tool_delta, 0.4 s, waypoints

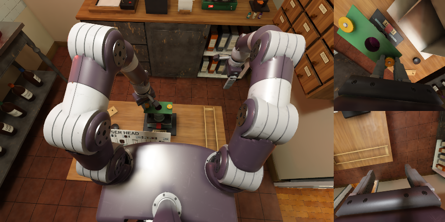R 312 620 502, 0 100 0, 5 0 100, 83. L -106 674 375, 1 100 0, -85 1 -53, 26. Base. Head 3 63. Camera 932, 0 89 45, 100 0 0

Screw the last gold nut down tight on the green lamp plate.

R500500500500500499500 L500500501500500601474 B500500500 E500500
